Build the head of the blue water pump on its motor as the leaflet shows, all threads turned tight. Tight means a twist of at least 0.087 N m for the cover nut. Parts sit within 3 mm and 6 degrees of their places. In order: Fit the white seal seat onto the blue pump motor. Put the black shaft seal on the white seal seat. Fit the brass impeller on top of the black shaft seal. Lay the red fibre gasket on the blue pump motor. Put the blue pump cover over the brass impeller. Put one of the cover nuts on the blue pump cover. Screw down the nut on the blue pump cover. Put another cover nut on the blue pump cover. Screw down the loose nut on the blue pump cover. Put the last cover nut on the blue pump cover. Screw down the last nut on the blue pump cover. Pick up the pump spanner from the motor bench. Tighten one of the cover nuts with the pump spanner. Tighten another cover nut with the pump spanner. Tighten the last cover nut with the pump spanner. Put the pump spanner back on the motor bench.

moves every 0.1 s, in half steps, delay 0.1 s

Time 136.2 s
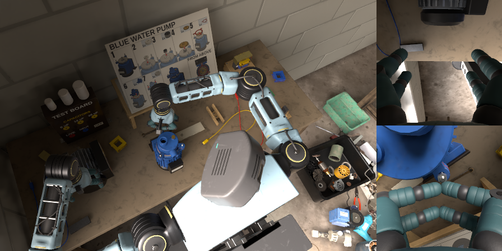C563 R488756378500600500400499499000t519496607i519507609m481505608r481494608e563698389 L425743311500600500588500548086t519551631i519449631m481449631r481551632e427705236

R458500486502360501500i500493496
R461500471502356501500t500503499r500506497
R472498464502364501500e464502481
R493498470502404501500
R512498484502458501500t500501499i500496497m500497498r500503498
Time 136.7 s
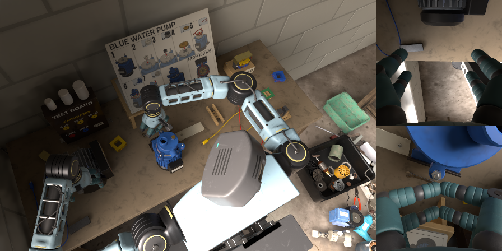C563 R480756374500600500442500419000t519495608i519507609m481505608r481494608e556699385 L425743311500600500588500548086t519551631i519449631m481449631r481551632e427705236

R522500501499532502500t500499500i500498498m500499499r500501499
R525500516497592500500r500500499
R533500519498630499500i500498498m500499499e528496513
R541500515500642500500m500498498r500502498e529490514
R544500505500646500500t500501499i500495496m500496497r500505497
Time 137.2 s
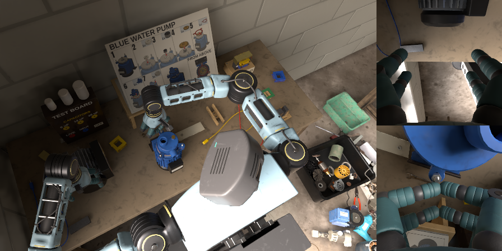C563 R482756375500600499425499434000t519495607i519507609m481506609r481493609e559699387 L425743311500600500588500548086t519551631i519449631m481449631r481551632e427705236

R542498497500638500500t500501499i500494495m500495496r500505496
R534498498500598500500
R522498504500542500500t500502499i500493495r500505497
R500500507500468500500t500502499m500495497
R478500506500410500500t500502499r500505497e476504489
